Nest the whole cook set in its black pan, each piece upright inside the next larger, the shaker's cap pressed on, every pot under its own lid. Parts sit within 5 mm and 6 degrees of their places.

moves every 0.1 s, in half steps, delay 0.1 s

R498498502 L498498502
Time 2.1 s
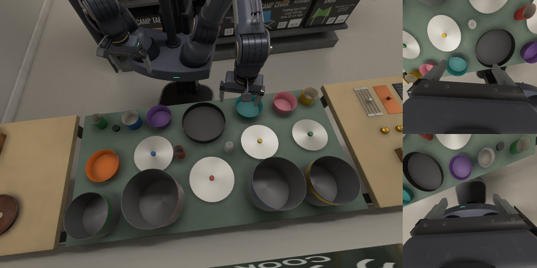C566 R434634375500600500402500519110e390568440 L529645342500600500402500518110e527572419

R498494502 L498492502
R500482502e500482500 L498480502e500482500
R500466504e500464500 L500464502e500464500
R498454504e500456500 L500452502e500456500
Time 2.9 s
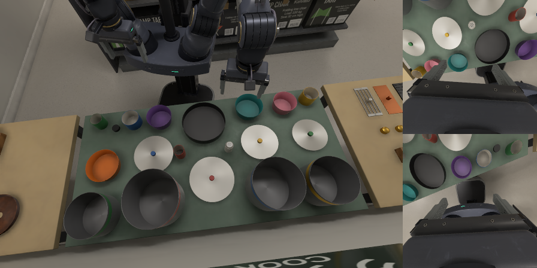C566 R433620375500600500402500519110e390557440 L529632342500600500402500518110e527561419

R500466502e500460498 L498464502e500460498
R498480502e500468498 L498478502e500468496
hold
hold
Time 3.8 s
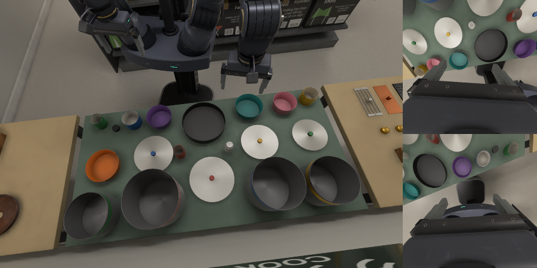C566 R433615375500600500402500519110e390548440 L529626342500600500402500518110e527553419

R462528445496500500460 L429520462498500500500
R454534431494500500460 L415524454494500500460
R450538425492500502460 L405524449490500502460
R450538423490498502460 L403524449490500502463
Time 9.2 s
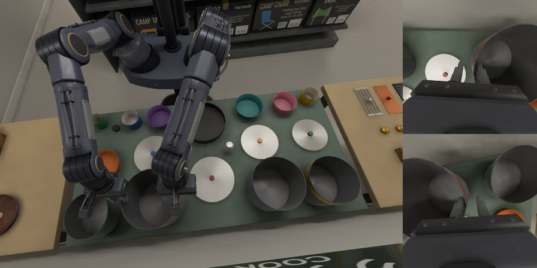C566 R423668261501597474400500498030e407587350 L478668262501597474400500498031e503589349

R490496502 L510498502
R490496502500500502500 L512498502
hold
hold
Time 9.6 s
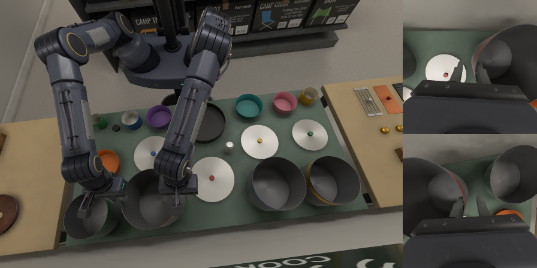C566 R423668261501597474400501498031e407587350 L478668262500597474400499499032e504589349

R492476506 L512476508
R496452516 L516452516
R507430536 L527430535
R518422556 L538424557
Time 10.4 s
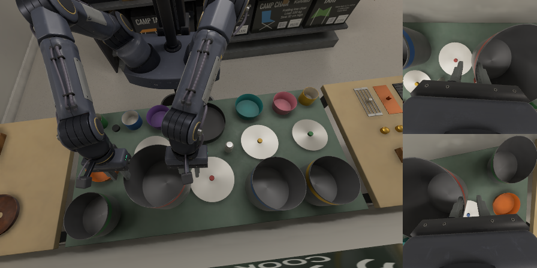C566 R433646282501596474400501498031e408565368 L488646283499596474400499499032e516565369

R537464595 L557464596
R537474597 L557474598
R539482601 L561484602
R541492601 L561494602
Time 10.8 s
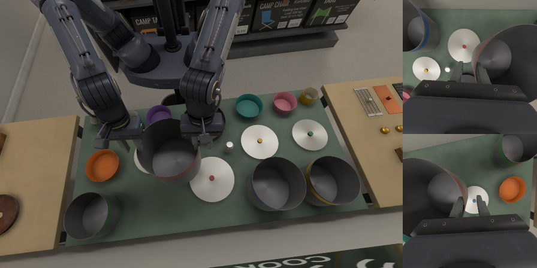C566 R444640302501596473400501498031e408555382 L499640304499596473400499499032e526554387

R541502603 L561502602
R539508603 L561508602
R539512601 L559514602
R539516599 L559518600
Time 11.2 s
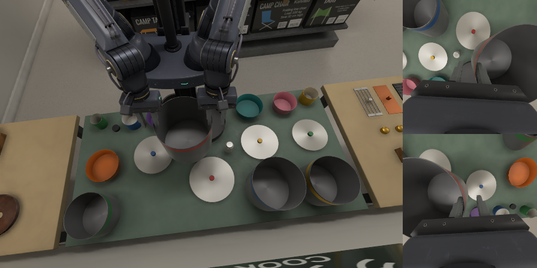C566 R454642321501596473400501498032e409551391 L509642323499596473400499499032e532550402

R537524597 L557522596
R535530593 L555528592
R526534579 L548534581
R520538565 L540538565
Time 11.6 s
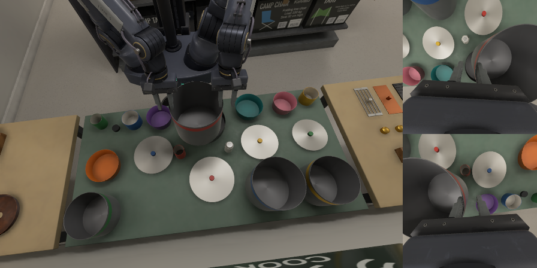C566 R465648343501596473400501498032e413548399 L520649344499596473400499499033e539550423

R511534548 L531532549
R503524534 L523522533
R495512518 L515510518
hold
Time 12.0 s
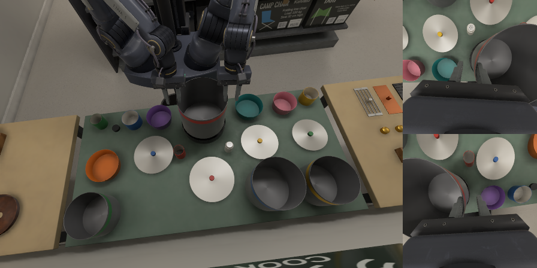C566 R468654350501596474400501498032e417548400 L524654351499596474400499498033e539550427

L508498504
hold
R488500502 L508500502
R486514502 L506512502
R486530502 L506526502
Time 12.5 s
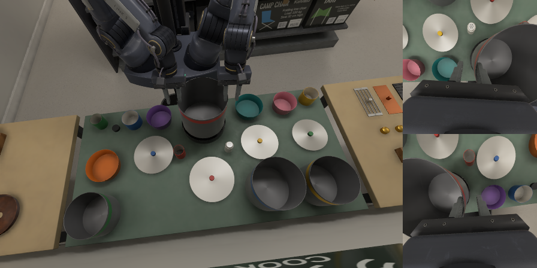C566 R469655350502596474400501498032e417548400 L524655352499596474400499499033e539550427

R486542502 L506540502500498496500
R486550502 L506546502
R486544502 L506540502
R488530504 L508530502
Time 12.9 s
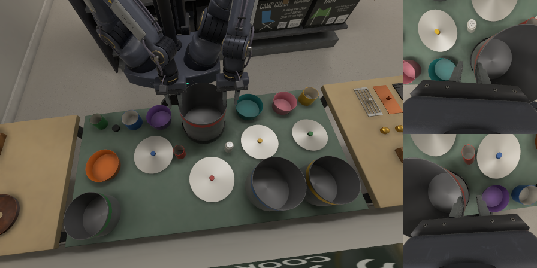C566 R468664350502597474400501498032e422550396 L523664352500596474400499498033e538550419

R488516504 L508516504
hold
hold
hold
R496500502 L500498502
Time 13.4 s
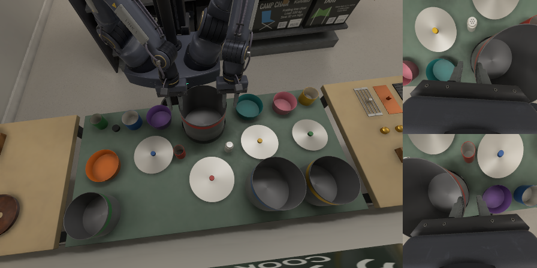C566 R468667351502596474400501498032e426551395 L523667352500596474400499498033e538550415

R504498504 L494498502
R510494504500500500500 L490496502
R514488504 L486488502
R508468502 L486468498
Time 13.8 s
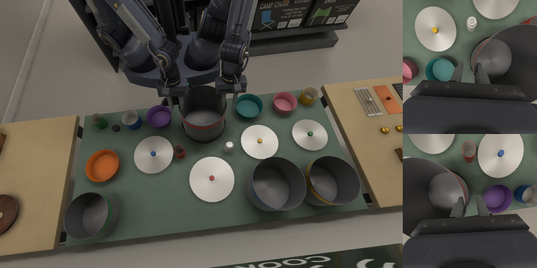C566 R470667351501597474400500498030e426551395 L522667352501597474400500498030e537550415

R500446498 L488448492
R485434480 L479436475
R473432459 L469432453
R458450437500502500500 L456448431
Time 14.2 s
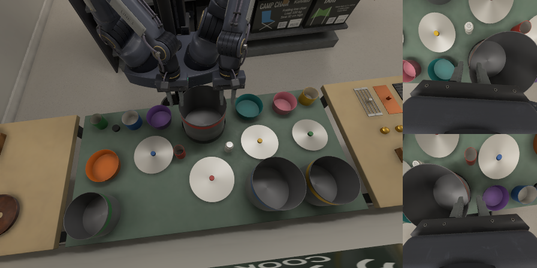C566 R470657349501596474400501498030e420549398 L519657349501596474400501498030e538550421

R450472423 L450470421500502500500
R448492417 L448488417
R446502416500502500500 L446498416500502500500
R444506416 L444504416
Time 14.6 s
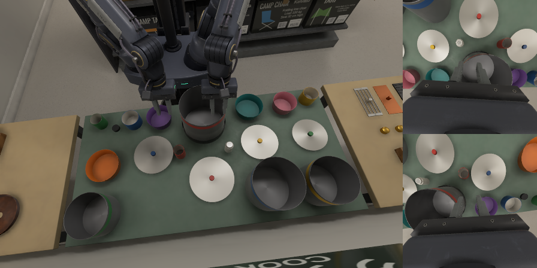C566 R458650331501597474400501498030e412551392 L508649330501597474400501499030e532550403

R444508416 L444508416
R448510419498502502500 L448508419498502500500
R448508419 L448508419
R448508419500502500500 L448508417500502500500
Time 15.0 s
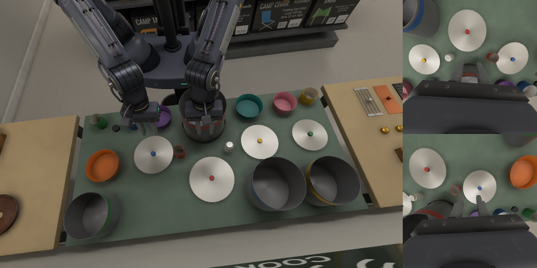C566 R446652312500597474400500500030e409555382 L496651311501597475400501500030e524555385

R446510418500502500500 L446510416
R446512416 L446510416
R446510416498502500500 L446510416498502500500
R448508417 L448512417
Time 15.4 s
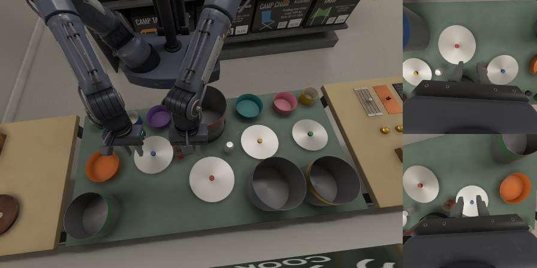C566 R434654293500597475400500501030e407563371 L484654292501597475400501501030e514565368

R448510421 L450512419
R454508429 L454508427
R458506437500502502500 L458508435
R469506451 L469506451
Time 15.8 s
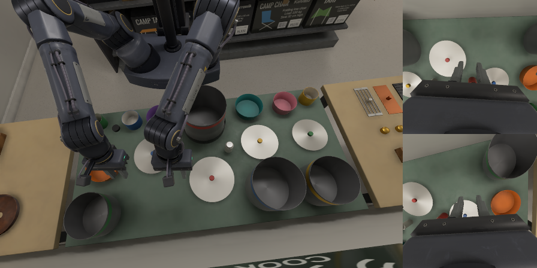C566 R424657277500597474400500502030e404570363 L474656277501597475400501501030e506575359

R479504465 L477504465
R489500482 L487500482
hold
hold
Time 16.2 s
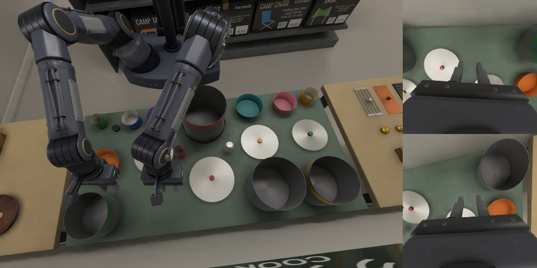C566 R419658269499597475400499502030e404577357 L468658268501597475400501501030e500583353

hold
hold
B500506502
B501516506
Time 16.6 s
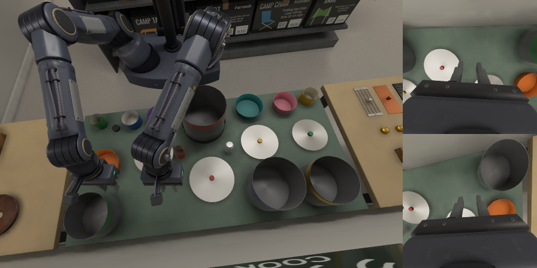C566 R419658269499597474400499502030e404576357 L468658268501597475400501501030e500583353

B501527510
B501537513
B501547516
B501555519
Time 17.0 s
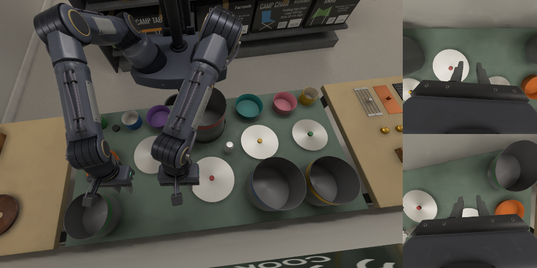C566 R438658267500597474400499499030e424576355 L487658268502597475400501498030e520583354

B501560522
B502564523
B502564523
B501565523
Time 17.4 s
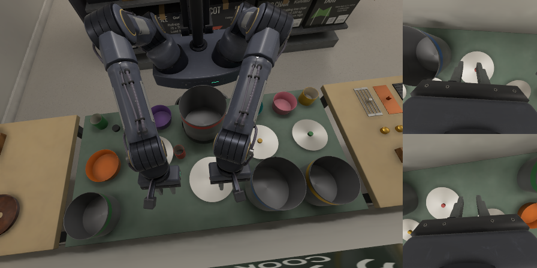C566 R477658266501597474400499492030e457576352 L526658270503597475400501491030e553583358

R498498504 B501563523
B501560522
B501553519
B501546517
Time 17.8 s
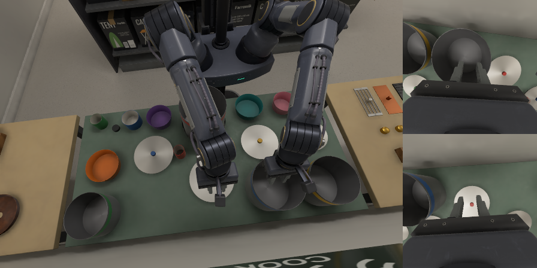C566 R515658268503597475401499486030e489576352 L564658275505597475401501484030e584583365

B501536513
R496498500500500498500 B501526509
B501516506
hold
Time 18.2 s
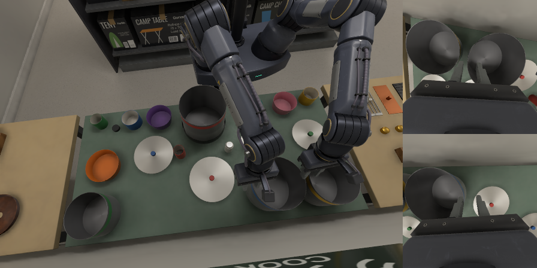C566 R536657269504597475402499482030e504576353 L585658279505597475402501481030e599583368

hold
hold
hold
hold
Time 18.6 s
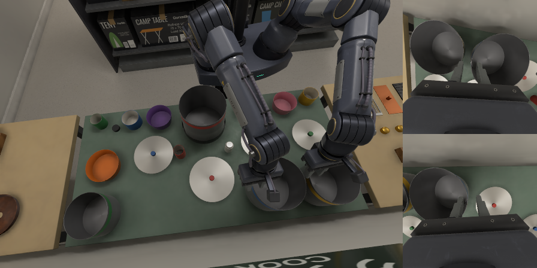C566 R537658269504597475402500482030e504576353 L585658279506597475402501481030e599583368

R504520502 L504520502
R506542500500498500500 L506542502498500502500
R504552500 L504552502
R502550502 L502550502
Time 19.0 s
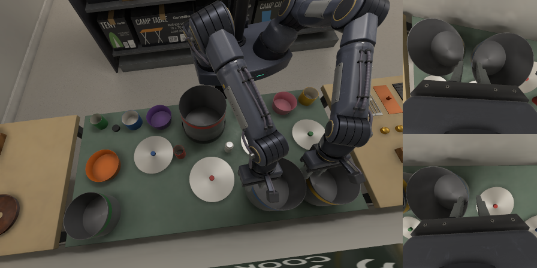C566 R538664269505597475402500481030e505580350 L586664278505597475402500481030e600585367

R500542504 L500542502
R498528502 L500528502
R492514500 L506514504
R488504500 L512504506
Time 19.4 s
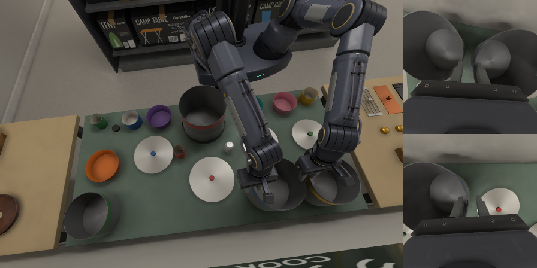C566 R538672269505597475402500481030e506582349 L586672278505597475402500481030e600587365

R488498500 L514498506
R488498500 L514498506
R486496498498500500500
hold
